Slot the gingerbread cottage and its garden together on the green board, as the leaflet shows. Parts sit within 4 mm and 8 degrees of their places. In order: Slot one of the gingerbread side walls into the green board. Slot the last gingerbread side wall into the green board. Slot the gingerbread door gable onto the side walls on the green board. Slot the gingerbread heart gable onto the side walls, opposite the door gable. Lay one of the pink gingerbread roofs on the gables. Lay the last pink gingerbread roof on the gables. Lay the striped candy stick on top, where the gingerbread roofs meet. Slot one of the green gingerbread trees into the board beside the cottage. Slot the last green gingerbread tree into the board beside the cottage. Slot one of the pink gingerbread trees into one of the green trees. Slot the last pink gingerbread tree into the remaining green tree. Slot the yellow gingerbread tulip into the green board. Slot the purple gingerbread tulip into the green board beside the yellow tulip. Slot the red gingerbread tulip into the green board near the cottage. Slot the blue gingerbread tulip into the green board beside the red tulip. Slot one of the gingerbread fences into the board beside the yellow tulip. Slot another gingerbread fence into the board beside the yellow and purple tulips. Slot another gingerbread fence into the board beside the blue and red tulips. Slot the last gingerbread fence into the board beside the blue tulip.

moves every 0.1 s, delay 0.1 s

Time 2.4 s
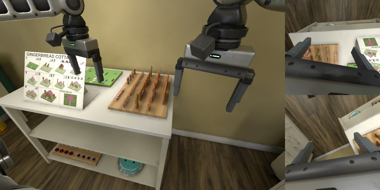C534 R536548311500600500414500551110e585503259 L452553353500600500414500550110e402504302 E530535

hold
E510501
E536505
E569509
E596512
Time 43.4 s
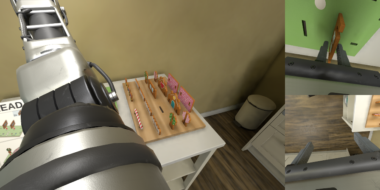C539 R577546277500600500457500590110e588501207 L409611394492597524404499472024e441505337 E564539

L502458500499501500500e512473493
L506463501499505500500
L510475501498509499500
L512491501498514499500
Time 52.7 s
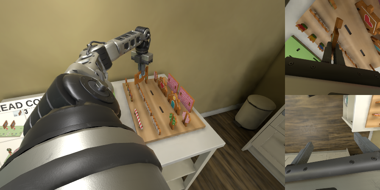C539 R577546277500600500457500590110e588502206 L498594413498600503577504437007e461543351 E564539

L485501501500519501500
L485500501499518501500
L485500500499518501500
L484501500499519501500
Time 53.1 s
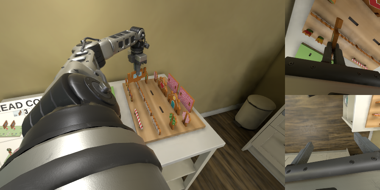C539 R577546277500600500457500590110e588502206 L491594414497600503556504417007e456540350 E564539

L483501500499519501500
L483501499499519501500
L483501499499519501500
L482500499499519501500
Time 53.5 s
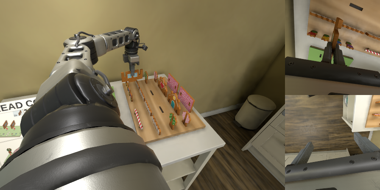C539 R577546277500600500457500590110e588502207 L484595414496600503530503405007e452536349 E564539

L482500499499519500500
L481501498499519500500
L481501497499519500500
L480501497499519500500
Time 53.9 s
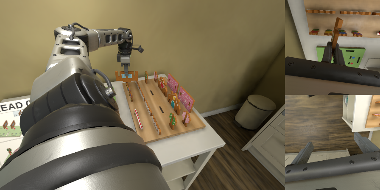C539 R577546277500600500457500590110e588502207 L475595413497600502501502400007e448528347 E564539

L480501497499519500500
L480501497498519501500
L479501496498519501500
L478501495499519500500
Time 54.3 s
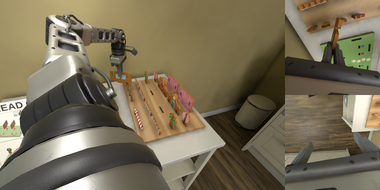C539 R577546277500600500457500590110e588502206 L466596411497600501472500404007e445523345 E564539

L478500495499519500500
L478500495499519500500
L478501495499519499500
L476500494499519499500
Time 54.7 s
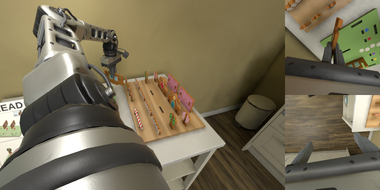C539 R577546277500600500457500590110e588502206 L457596409498600500446499416007e442518343 E564539

L476500493499519500500
L476500492499519500500
L476500492499519500500
L475500491500519499500
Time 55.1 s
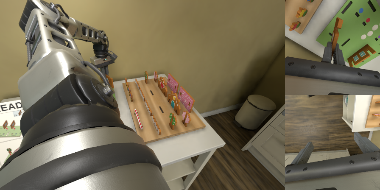C539 R577546277500600500457500590110e588502207 L446596406498600500424498435007e439515340 E564539

L474500491500519499500
L474500490500519499500
L476501491500519500500
L480506492500517500500
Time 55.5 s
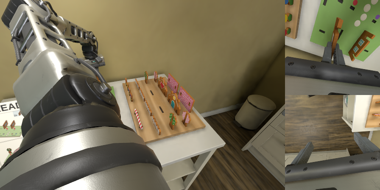C539 R577546277500600500457500590110e588502207 L435596402500600500408500460007e434513336 E564539

L485512494500514500500
L489522496500508500500
L493530497
L496527499
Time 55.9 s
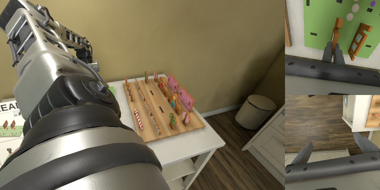C539 R577546277500600500457500590110e588502207 L429606400500600500404500472007e433517336 E564539

L499518500500500500500
L500510500
L500504500
L500501500
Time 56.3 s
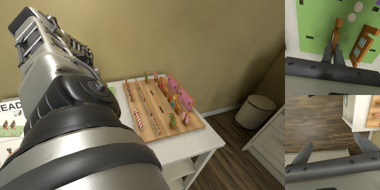C539 R577546277500600500457500590110e588502206 L429611400500600500404500472007e434520338 E564539

hold
L500500500
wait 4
L501501501
L501502501500500499500
L500504500
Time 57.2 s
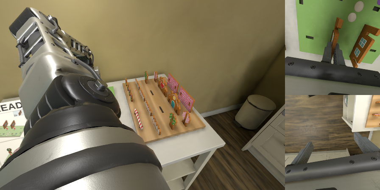C539 R577546277500600500457500590110e588502207 L429612400501600500404501472007e434520338 E564539

L500505500
L500505500
L500504500
L500505500
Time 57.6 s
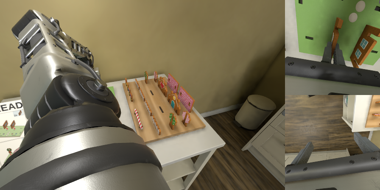C539 R576546277500600500457500590110e588502207 L429613400501600500404501472007e435521339 E564539

L500507500
L500509500
L500510500
L500501500
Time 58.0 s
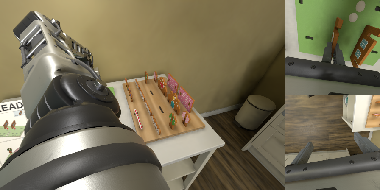C539 R576546277500600500457500590110e588502207 L429613401502600500404502472007e435522339 E564539

hold
hold
hold
hold
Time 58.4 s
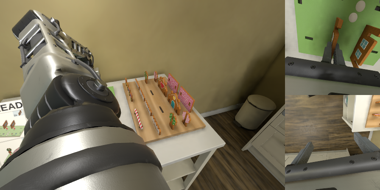C539 R577546277500600500457500590110e588502207 L429613400501600500404501472007e435521338 E564539

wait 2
L501499500499500501500
hold
L500502500
L500505500
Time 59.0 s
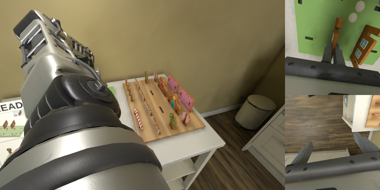C539 R577546277500600500457500590110e588502207 L429613400500600499404500472007e435522339 E564539

L500506500
L500504500
hold
hold
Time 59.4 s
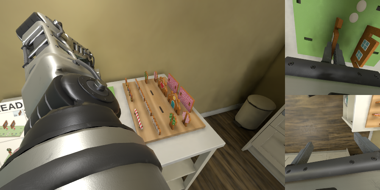C539 R577546277500600500457500590110e588502207 L429615400500600499404500472007e436523339 E564539

L500500499500500500517
hold
L500500500
hold
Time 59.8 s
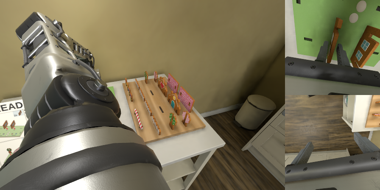C539 R577546277500600500457500590110e588502207 L429615400500600499404500472024e436522339 E564539

L500499500
L500490500
L501478500
L505466500
L512460499
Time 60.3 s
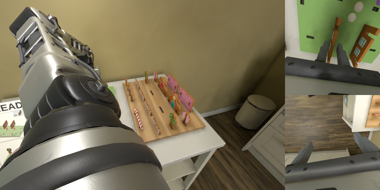C539 R577546277500600500457500590110e588502207 L430606400500600499404500472024e434517337 E564539

L526464499
L541474499
L550486499
L553494498
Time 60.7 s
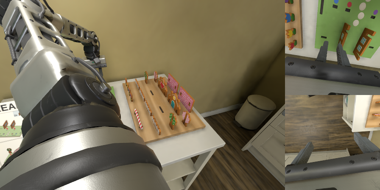C539 R577546277500600500457500590110e588502207 L446594400500600500404499472024e435510335 E564539

L554497496
L554498495
L554498494
L553499492
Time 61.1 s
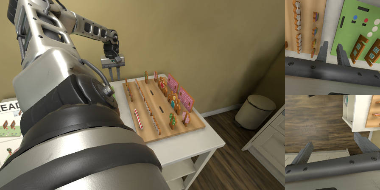C539 R577546277500600500457500590110e588502207 L470593397500600499404499472024e439511339 E564539

L553498491
L553498490
L553499489
L553499488
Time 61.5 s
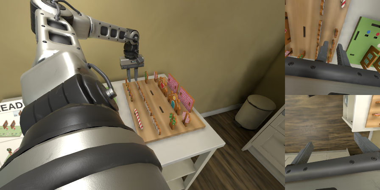C539 R577546277500600500457500590110e588501207 L494592393500600499404499472024e445518344 E564539

L553498487501501499500
L552498486
L551498485e531561511
L551498485500499500500e541553508
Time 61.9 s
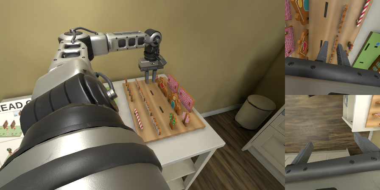C539 R577546277500600500457500590110e588502207 L516592386500600500404500473024e455540349 E564539

L552499484
L550501483
L543507485
L534513488
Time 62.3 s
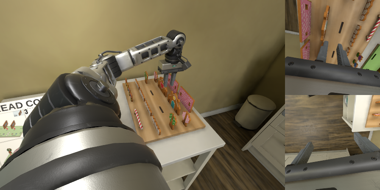C539 R577546277500600500457500590110e588502207 L538592379500600500404500472024e474554350 E564539

L520516493
L509514497
L502509499
hold
